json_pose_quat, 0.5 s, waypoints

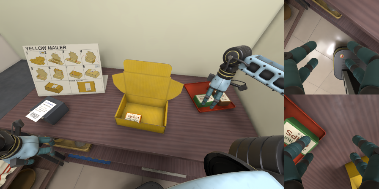R 324 -491 132, -7 11 -99, -49 86 12, 73, tips 18 -45 131, 19 44 131, -19 44 131, -19 -44 131. L 410 248 100, 21 0 -98, -1 -100 0, 53, tips 19 35 131, 19 -34 131, -19 -34 131, -19 34 131. Base. Camera 124 -34 574, 61 -28 -74, -42 -91 0
{"right": {"position": [0.324, -0.491, 0.132], "rotation": [0.018, 0.255, -0.965, -0.060], "gripper": 0.073, "thumb": [0.018, -0.045, 0.131], "index": [0.019, 0.044, 0.131], "middle": [-0.019, 0.044, 0.131], "ring": [-0.019, -0.044, 0.131]}, "left": {"position": [0.410, 0.248, 0.100], "rotation": [0.001, 0.994, -0.004, 0.105], "gripper": 0.053, "thumb": [0.019, 0.035, 0.131], "index": [0.019, -0.034, 0.131], "middle": [-0.019, -0.034, 0.131], "ring": [-0.019, 0.034, 0.131]}, "base": [0.000, 0.000, 0.000]}

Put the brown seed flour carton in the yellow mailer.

{"right": {"position": [0.345, -0.629, 0.127], "rotation": [-0.003, -0.079, -0.993, -0.090], "index": [0.019, 0.045, 0.131], "ring": [-0.019, -0.045, 0.131]}, "left": {"middle": [-0.019, -0.035, 0.131], "ring": [-0.019, 0.035, 0.131]}}
